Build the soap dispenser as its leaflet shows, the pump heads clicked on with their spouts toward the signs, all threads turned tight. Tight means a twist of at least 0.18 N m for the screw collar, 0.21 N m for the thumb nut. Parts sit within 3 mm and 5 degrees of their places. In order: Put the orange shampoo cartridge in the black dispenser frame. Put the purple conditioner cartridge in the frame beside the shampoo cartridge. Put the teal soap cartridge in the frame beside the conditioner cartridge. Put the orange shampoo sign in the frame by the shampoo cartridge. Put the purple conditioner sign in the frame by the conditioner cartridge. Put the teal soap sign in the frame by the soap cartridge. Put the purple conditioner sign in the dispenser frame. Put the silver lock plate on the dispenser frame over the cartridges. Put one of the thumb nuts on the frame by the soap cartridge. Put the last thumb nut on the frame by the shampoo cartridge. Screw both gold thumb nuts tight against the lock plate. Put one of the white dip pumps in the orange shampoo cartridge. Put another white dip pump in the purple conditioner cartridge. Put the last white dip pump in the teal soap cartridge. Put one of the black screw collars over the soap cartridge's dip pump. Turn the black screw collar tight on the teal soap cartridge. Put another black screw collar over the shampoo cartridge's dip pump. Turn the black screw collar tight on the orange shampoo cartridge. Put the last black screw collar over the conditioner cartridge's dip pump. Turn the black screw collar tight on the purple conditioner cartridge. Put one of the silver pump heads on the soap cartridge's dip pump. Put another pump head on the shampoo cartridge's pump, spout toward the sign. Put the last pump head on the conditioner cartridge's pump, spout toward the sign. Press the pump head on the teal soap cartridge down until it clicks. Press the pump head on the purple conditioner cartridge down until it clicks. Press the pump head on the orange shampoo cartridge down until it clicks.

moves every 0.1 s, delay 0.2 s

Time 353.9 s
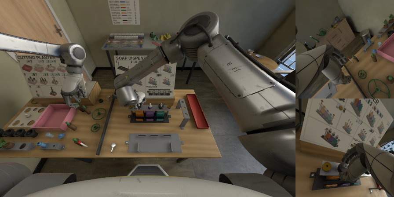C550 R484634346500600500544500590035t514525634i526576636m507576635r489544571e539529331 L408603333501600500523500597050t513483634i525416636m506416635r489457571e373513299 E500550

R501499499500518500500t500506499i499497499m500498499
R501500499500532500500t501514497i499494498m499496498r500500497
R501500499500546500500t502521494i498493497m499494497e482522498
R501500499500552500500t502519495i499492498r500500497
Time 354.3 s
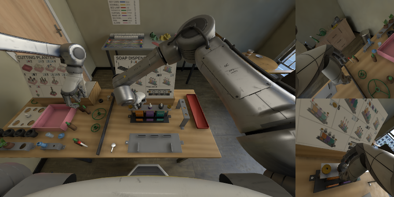C550 R484634346500600500558500581031t514525634i526571636m507573635r489544571e537531331 L408603333501600500523500597050t513483634i525416636m506416635r489457571e374513299 E500550

R501499499500553500500t501519495i499490498m500492498r500500497
R502499499500554500500t501518496r500500497
R502500499500554500500t501518495r500500497
R502500498500553501500t501518495i498490497r500501497
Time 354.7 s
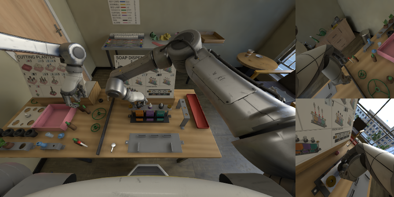C550 R485634346500600500597500522029t515528634i526572635m506573635r489544568e532540331 L408603333501600500523500597050t513483634i525416636m506416635r489457571e374512298 E500550

R502500498500553501500t501518495r500501497
R502500499500553500500t501518495r500501497
R501500499500554500500t501519495r500501497
R501500499501554501500t501519495
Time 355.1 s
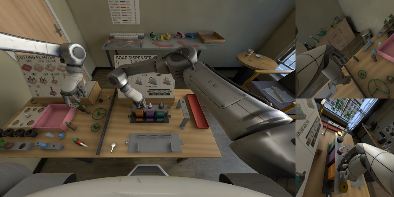C550 R485634345500600500584500445029t515527634i526572636m507572635r489545564e534552331 L408603333501600500523500597050t513483634i525416636m506416635r489457571e374512298 E500550

R502500499501553501500t501518495r500501498
R502500499500553501500t501518495
R501500499500553501500t501518495
R501500499501554501500t501518495
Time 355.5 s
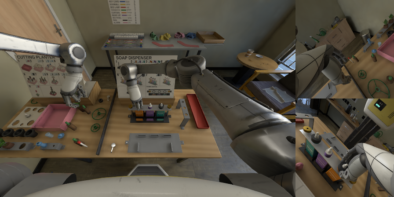C550 R484634345501600500519500402029t515527634i526572635m507572635r489546561e546560332 L408603333501600500523500597050t513483634i525416636m506416635r489457571e374512298 E500550

R501500499501552502500t501518495
R501499499500543502500t501518495
R501499499500530502500t501518495
R501500499501516501500t501518495
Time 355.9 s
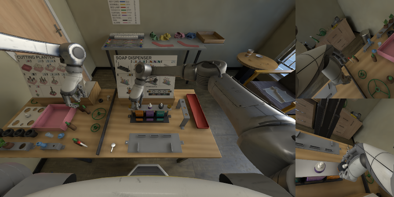C550 R484634346502600500444501417029t515527634i526572635m507572635r489546560e568564332 L408603333501600500523500597050t513483634i525416636m506416635r489457571e373512298 E500550

R501499499t500518495
Rt500518495
Rt500518495
Rt500514497i499493498m500494498
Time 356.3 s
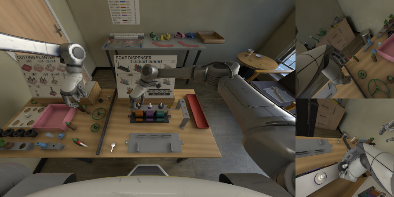C550 R484634346501600499423500437029t515527634i526572635m507572635r489546560e576564331 L407603333501600500523500597050t513483634i525416636m506416635r489457571e373512298 E500550

R501499499500497500500t500505499i500498499m500498499
R501499499500494500500t500499500i500501500m500501500
R500499499500486500500
R501499499500477500500t500499500i500501500m500501500
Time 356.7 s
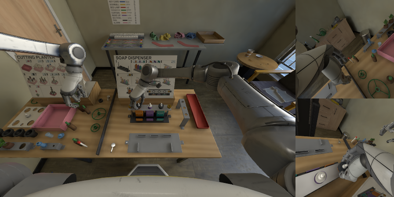C550 R484634346500600499425500434030t515527634i526572635m507573635r489546560e576564331 L407603333501600500523500597050t513483634i525416636m506416635r489457571e373512298 E500550

R501500499500464500500m500501500
R501500498501453500500t500497500i500502500m500503500
R501499498501448500500t499496500i500504500m500504500
R501498499500446499500t500497500i500503500
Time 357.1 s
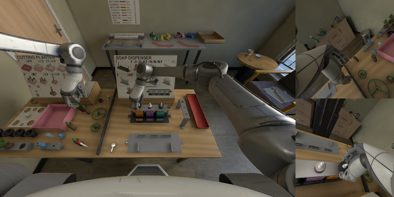C550 R484634346500600499458499409033t514525634i526574635m507574635r489546560e566564332 L407603333500600500523500597050t513483634i525416636m506416635r489457571e373512298 E500550

R501498499500446499500t500499500i500503500r500498504
R501498498501447499500r500497507
R501499498501447499500i499501500r500497507
R501499499501446499500r500499506
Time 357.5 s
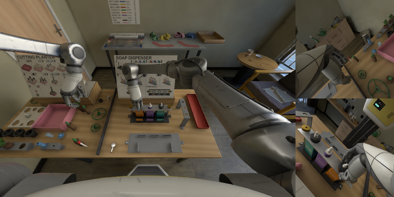C550 R484634346499600499535500406040t514522634i526578636m507578635r489545562e546561332 L408603333501600500523500597050t513483634i525416636m506416635r489457571e374512298 E500550

R501499499501446499500r500500505
R501499500501447499500
R501498499501447499500
R502498499501447500500
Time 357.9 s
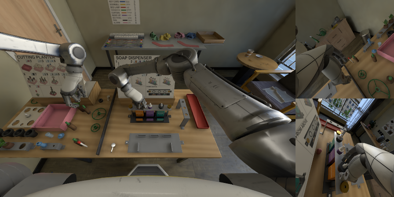C550 R484634346500600500591500459040t514522634i525579636m507578635r489543570e534553331 L408603333501600500523500597050t513483634i525416636m506416635r489457571e374512298 E500550

R502499499501447500500
R501499499501448500500e502470499
R501498499500448500500
R501498499500449500500
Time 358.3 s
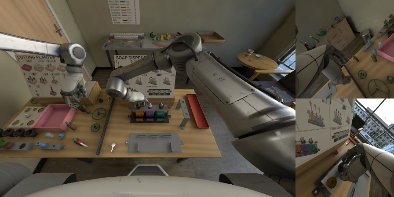C550 R485634346500600500593500537040t514522634i525579636m507578635r489543571e533541331 L408603333501600500523500597050t513483634i525416636m506416635r489457571e374512298 E500550

R501499499500459500500
R501499499500471500500
R501499499500485500500
hold
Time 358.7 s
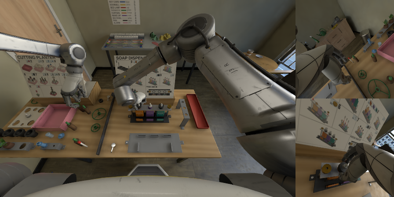C550 R484634346500600500550500587040t514523634i525579636m507578635r489543571e537530331 L408603333501600500523500597050t513483634i525416636m506416635r489457571e374512299 E500550

hold
hold
R501499499500500500500
Rt501503500i500496500m500497500
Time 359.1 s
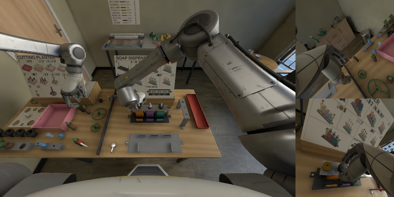C550 R484634346500600500542500591040t514523634i525579636m507578635r489543571e539528331 L408603333501600500523500597050t513483634i525416636m506416635r489457571e374512298 E500550

R501499499501502500500t501505500i500495500m500496500
R501499499501504500500i500495500m500496500
R501499499500504500500t501504500i500495500m500496500
R501499499500507501500t500500499i500499500m500499500
R501499499500513501500t500507498i500497499m500498499
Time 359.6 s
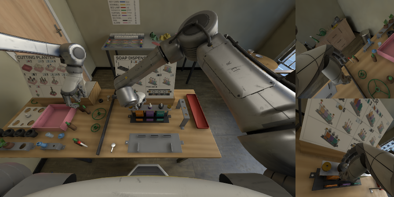C550 R484634346500600500544499590033t514525634i525574636m507575635r489543571e538528331 L408603333501600500523500597050t513483634i525416636m506416635r489457571e373512298 E500550

R501499499500525500500t501514497i499494498m500495498r500500497
R501500499500540500500t502519496i499492498m500492498
R501500499500550500500t501518496m500493498r500500497
R501499499500553500500t501518496i499491498m500492498r500500497
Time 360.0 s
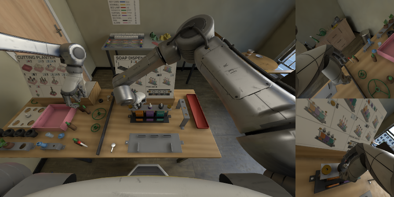C550 R484634346499600500563500578030t515527634i526572635m507573635r489543570e536531331 L408603333500600500523500597050t513483634i525416636m506416635r489457571e373512299 E500550

R502500499500553500500t501517495r500500497
R502500499500553500500t501517495r500500497
R502500499500554500500t501517495m499492497r500501497
R501500499500554500500t501518495r500501497
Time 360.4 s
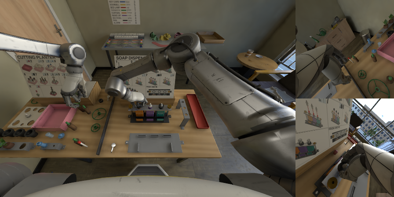C550 R485634346500600501599500513028t515528634i526572635m507572635r489543566e532543331 L408603333501600500523500597050t513483634i525416636m506416635r489457571e374512299 E500550

R501500499500553500500t501517496r500501497
R501500499500553501500t501517495r500501498
R502500499500554501500t501517495r500501498
R502500499500554501500t501517495r500501499
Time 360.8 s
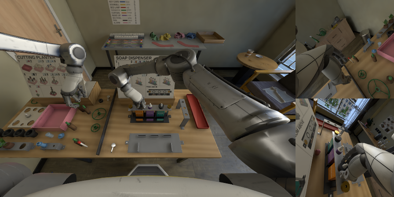C550 R484634346501600500579499438028t515528634i526572635m506572635r489544562e534554331 L408603333501600500523500597050t513483634i525416636m506416635r489457571e374512298 E500550

R502500499501554501500t501517496r500502499
R501500499501553501500t501517496
R501500499500553501500t501517496
R501500500500554501500t501518496
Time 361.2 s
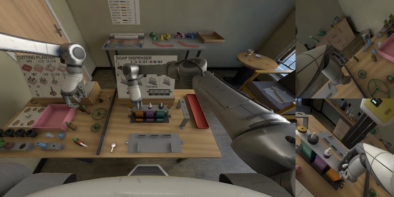C550 R484635346501600500510500400028t515528634i526572635m506572635r489546561e549562332 L408603333501600500523500597050t513483634i525416636m506416635r489457571e373512298 E500550

R501499500500548501500t501518496
R501499499500536502500t501517495
R501500499501523502500t501517495
R501499499501510501500t501517495
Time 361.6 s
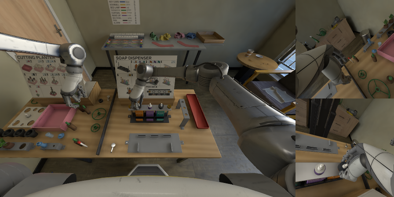C550 R484635346502600499439500421028t515528634i526572635m506572635r489547560e569565332 L407603333501600500523500597050t513483634i525416636m506416635r489457571e373512298 E500550

Rt501517495
R500499499500500501500t501517495
Rt501517495
R501499499500499500500t500509498i499495499m500496499
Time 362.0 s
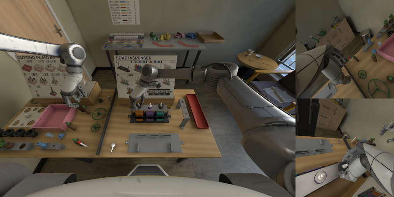C550 R484635346501600499424500435028t515528634i526572635m506572635r489547560e576565331 L407603333501600500523500597050t513483634i525416636m506416635r489457571e373513298 E500550

R501499499500497500500t500500501i500499500m500499500
R501499499501490500500t500499500i500501500m500501500
R501500499501482500500
R501500499500470500500t500500499i500501500m500501500
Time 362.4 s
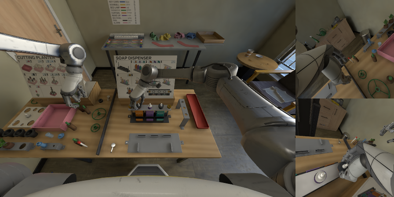C550 R484635346500600499425499434029t515527634i526572636m506572635r489547560e575565331 L407603333501600500523500597050t513483634i525416636m506416635r489457571e373512298 E500550

R501500498500458500500t500499500i500501500m500501500
R501499498500450500500t499496500i500504500m500504500
R501499499500447499500t499497500
R501499499501446499500t500498500
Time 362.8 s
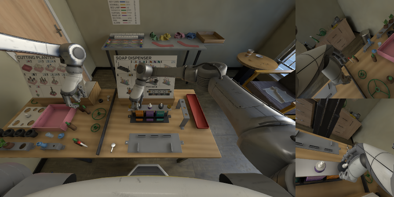C550 R484635346500600500459499409032t515526634i526574636m506574635r489547560e564565332 L407603333500600500523500597050t513483634i525416636m506416635r489457571e373512298 E500550

R501498498501447499500i500502500r500498504
R501498498501447499500m500501500r500499505
R501498499501447499500r500499506
R501499499501446499500r500499506
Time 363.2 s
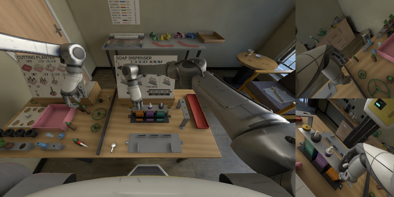C550 R484635346499600500536500407039t514523634i526578636m506578635r489546561e544561332 L408603333501600500523500597050t513483634i525416636m506416635r489457571e374512298 E500550

R502499499501447499500r500499505
R502499499501447499500r500498504
R501498499501447499500
R501498499501447499500
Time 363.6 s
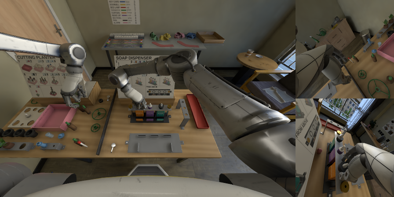C550 R485635346500600500592500460040t514523634i526579636m506578635r489545569e533552331 L408603333501600500523500597050t513483634i525416636m506416635r489457571e374512298 E500550

R501498499500447500500r500500501
R501499499500447500500e506472500
R502499499500448500500
R501498499500454500500
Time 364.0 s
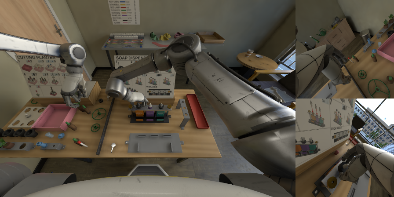C550 R485635346500600500593500537040t514523634i526579636m506578635r489543571e533540331 L408603333501600500523500597050t513483634i525416636m506416635r489457571e374512299 E500550

R501498499500465500500
R501499499500478500500
hold
hold
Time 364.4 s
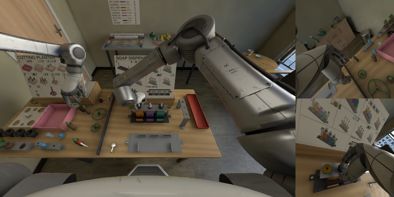C550 R484635346500600500549500587040t514523634i526579636m506578635r489543571e538530331 L408603333501600500523500597050t513483634i525416636m506416635r489457571e374512299 E500550

hold
R501499498500500500500
R501499498500501500500t500503500i499495499m501497500
R501499499500502500500t501506500i499492499m501494500
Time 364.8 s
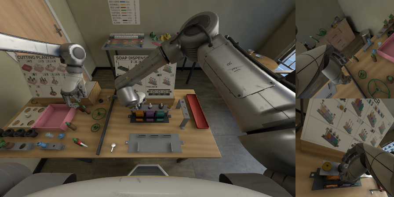C550 R484635346500600500542500591040t514523634i526579636m506578635r489543571e539529331 L408603333501600500523500597050t513483634i525416636m506416635r489457571e374512298 E500550

R501499499500503500500t501509500i500495500m500491500
R501499499501504500500t501505500i500497500m500495500
R501499499501507500500t500500499i500501500m499500500
R501500499500511500500t501513497i499494499m500495498r500500498
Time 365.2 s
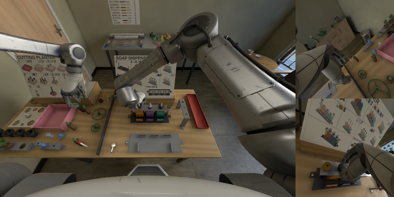C550 R484635346500600500544500590031t515526634i525573635m507573635r489543571e539529331 L408603333501600500523500597050t513483634i525416636m506416635r489457571e373512299 E500550

R501500499500521501500t503527492i498487497m499488495r500500497
R501499499500535501500t504536487i498483495m499483493r500500497
R501499499500544500500t504535487r500500497
R501500499500547500500t504536486i498482494m500483493r500500497
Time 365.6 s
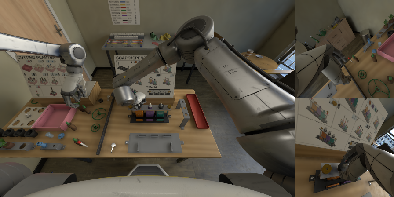C550 R484635346500600500560500580029t515528634i525572635m507572635r489543570e536532331 L408603333501600500523500597050t513483634i525416636m506416635r489457571e374512299 E500550

R501499499500548500500t504536486r500500497
R501499499500548500500t503535486r500500497
R501499499500547500500t503535486r500501497
R501499499500547500500t503535486r500501497
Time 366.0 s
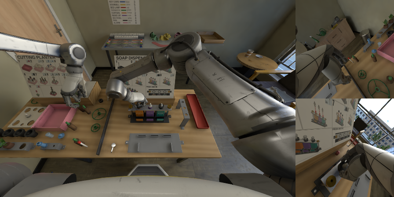C550 R485635346500600500597500524027t515529634i526572635m507571635r489544566e532542331 L408603333501600500523500597050t513483634i525416636m506416635r489457571e374512298 E500550

R501500499500547501500t503535486r500501497
R502500499500548501500t503535486
R502499499500545501500t503535487r500501498
R502499499500541500500t503535486
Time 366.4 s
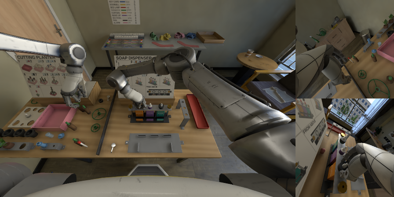C550 R484635346501600500590499456027t515529634i526572635m507572635r489545562e533552331 L408603333501600500523500597050t513483634i525416636m506416635r489457571e374512298 E500550

R501499499500539500500t503535486r500502499
R501499499501540501500t503535486
R502499499501540501500t503535486
R502499499500540501500t503535486
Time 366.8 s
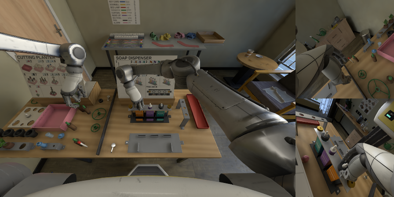C550 R484635345501600500546499411027t515529634i526572635m507572635r489546560e540560332 L408603333501600500523500597050t513483634i525416636m506416635r489457571e374512298 E500550

R501499499500539501500t503535486
R501499499500540501500t503535486i497482494
R501499499500532501500t503535486
R501499498500516501500t503536486
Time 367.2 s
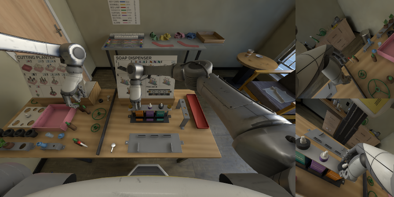C550 R484635346501600500489500401027t515529634i526572635m507572635r489547560e554564332 L408603333501600500523500597050t513483634i525416636m506416635r489457571e373512298 E500550

Rt503535486m499482492
Rt503535486
Rt503535486
R501499499501505501500t503535486
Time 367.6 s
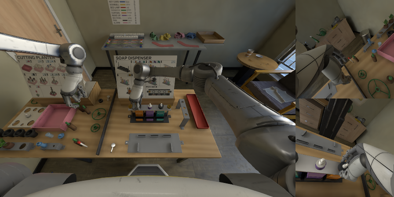C550 R484635345501600499462499408027t515529634i527570635m507572635r489547560e562566332 L407603333501600500523500597050t513483634i525416636m506416635r489457571e373512298 E500550

R501499499501512501500t503535486
R501499499500516500500t503535486
R500499499500517500500t503535486
R499499499500513500500t503535486i496485495m499481492
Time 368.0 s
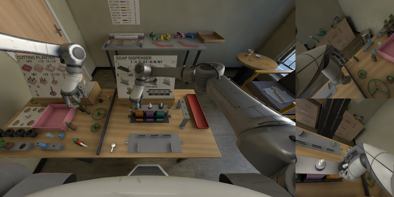C550 R484635345500600500455500411026t515529634i527570635m507572635r489547560e565566332 L407603333501600500523500597050t513483634i525416636m506416635r489457571e373512298 E500550

Rt503535486
Rt503535486
Rt503535486
Rt503536486
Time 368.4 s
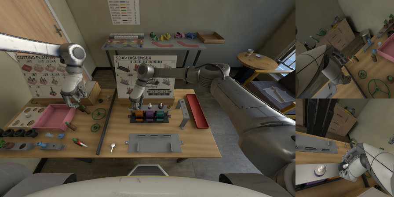C550 R484635345501600499441500419027t515529634i527570635m508573635r489547560e569566332 L407603333500600500523500597050t513483634i525416636m506416635r489457571e373513298 E500550

R500499499500506501500t504536486
R500499499500513501500t504536486
R500499500500517500500t504536486e512497499
R500499500500517500500t504536486
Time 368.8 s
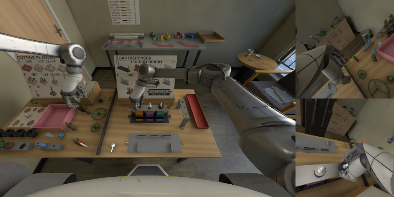C550 R484635345500600499437499422027t515528634i527570635m508573635r489547560e570567331 L407603333501600500523500597050t513483634i525416636m506416635r489457571e373513298 E500550

R499499500501514501500t504536486
Rt504535486m498480492
Rt504535486
Rt504535486
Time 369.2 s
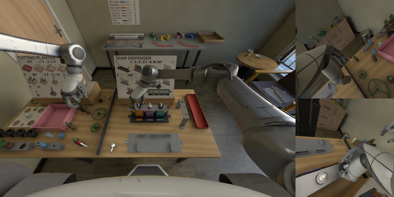C550 R484635345500600499423500436026t515529634i526568635m508573635r489547560e575565331 L407603333500600500523500597050t513483634i525416636m506416635r489457571e373513299 E500550

Rt504535486
R500500499500500500500t504535486
Rt504535486
Rt504535486i497488495
Rt504535486
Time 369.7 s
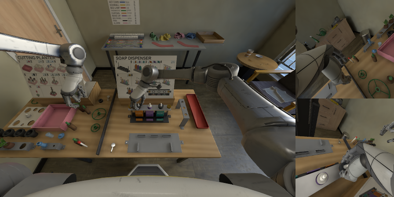C550 R484635345500600499424499436025t515529634i526568635m507573635r489547560e576565331 L407603333500600500523500597050t513483634i525416636m506416635r489457571e373513299 E500550

R501499499500500500500t504535486i498488496
Rt504535486
Rt503535486m499479491
R500499499t503535486
Rt503535486
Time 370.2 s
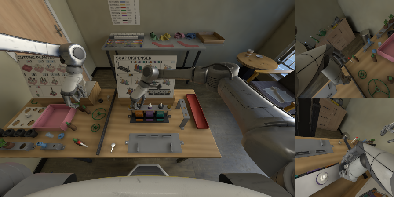C550 R485635345500600499424499435025t515529634i526568634m507573635r489547560e577565331 L407603333501600500523500597050t513483634i525416636m506416635r489457571e373513298 E500550

R501499499500500500500t503535486
Rt503535486
Rt503535486
Rt503535486
Rt502522494i498493498m499487496 L501502502t500502500i500498500m501498500
R498498501501500500500t500504499i500499499m500497499 L499509509501502501500
R497498503501498500500t500499500i500501500m500501500 L497517519502505502500
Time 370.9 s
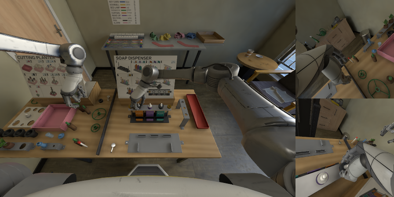C550 R485635345500600498424499435025t515529634i526567634m507573635r489547560e577565330 L407603333501600500523500597050t513483634i525416636m506416635r489457571e373513298 E500550

R498498503501497500500 L494527531502508503500
R498498502501497500500t500500499i499500500m500501500 L492536540503510505500
R499499501i499500500 L492541545503511505500
R500495500t500497500i499502500m500504500 L492541545503511505500
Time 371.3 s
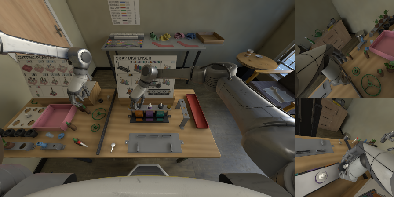C550 R484635346501600499426500432030t515526634i527571635m508575636r489547560e575565331 L405613344497600502531499595054t513484634i526414636m507414635r489457571e377517306 E500550

R501486499t499494500i499507500m500507500r500498504 L491541545504511506500e534533532
R508477498t498490500i499513499m499509499r500499505 L492540544504511506500e537535530
R524473495t499493500i500511500m499506500r500499506 L492540544504512506500
R540475493t499497500i500506500r500499506 L493540542504511506500
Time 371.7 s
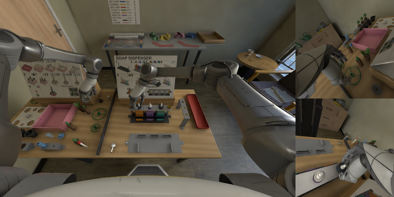C550 R484631345501600500427500432040t514522634i526576635m508580636r489546562e575563331 L401631363491599505546499589054t513484634i526414636m507414635r489457571e390530318 E500550

R552479493499501500500r500499505 L494540538504510506500
R557483492r500498504 L495537529503508504500e528552510
R559485492499501500500 L497530514e517542503
R559485491499501500500 L498521502
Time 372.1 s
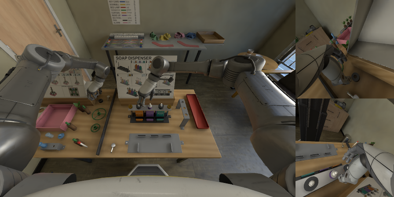C550 R501621343500600500426500433051t513517634i526584635m507584636r489544569e590556328 L397649381485598510558501581054t513484634i526414636m507414635r489457571e405548328 E500550

R558484491r500500501 L500509498
R559484491499501500500
R559485491
R559486492499501499500
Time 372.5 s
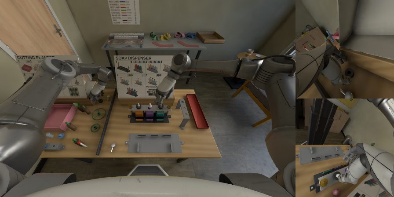C550 R526615340499600500425500434051t513517634i526584635m507584636r489543571e611551317 L397657383484598511560500580054t513484634i526414636m507414635r489457571e409559329 E500550

R559485492
R559485492500501499500
R558485492
R558485491499501499500
